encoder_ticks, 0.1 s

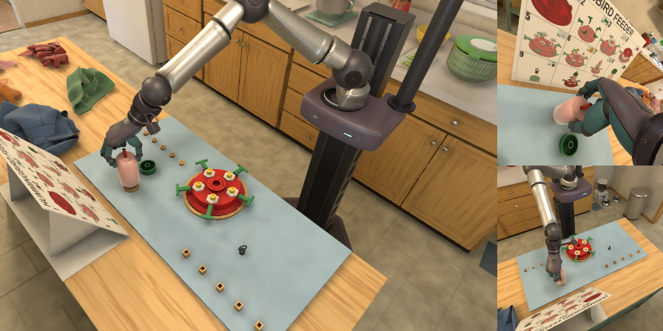R joints 57 65 44 71 -73 29 41, 643 -359 131, 0 0 -100, 87 -50 0, 50, tips 15 12 124, 24 77 125, 5 77 125, -10 40 62, -21 39 56. Torso joints 796. Base. Camera 987 322 843, -58 -41 -71, -64 76 9
2700,2790,2548,2854,1222,2375,2512,50,15,12,124,24,77,125,5,77,125,-10,40,62,-21,39,56,796,0,0,2048

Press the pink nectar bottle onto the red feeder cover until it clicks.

2714,2754,2575,2867,1254,2406,2486,35,19,56,111,22,53,119,5,54,117,-10,40,60,-20,40,54,796,0,0,2048
